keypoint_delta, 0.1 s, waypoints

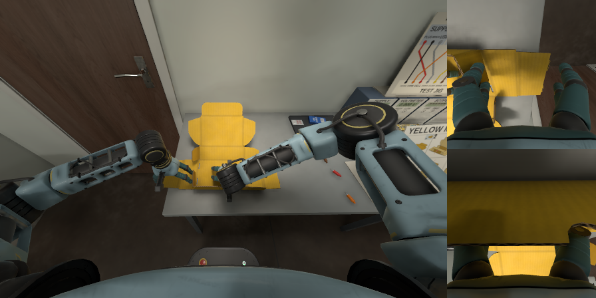R 22 559 310, 0 84 55, -100 0 1, 112, tips 19 -66 131, 19 66 131, -19 66 131, -19 -66 131. L -194 529 277, 0 99 12, -100 -1 1, 112, tips 19 66 131, 19 -66 131, -19 -65 132, -19 66 131. Base. Head 0 52. Camera 1354, 0 79 62, 100 0 0

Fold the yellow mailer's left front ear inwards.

R500510500490500501510500500t504514504i500483506m500500500r500500500 L543503505502499510502497510t500499501i500500501m500499500r500500500 B500501501 E504500
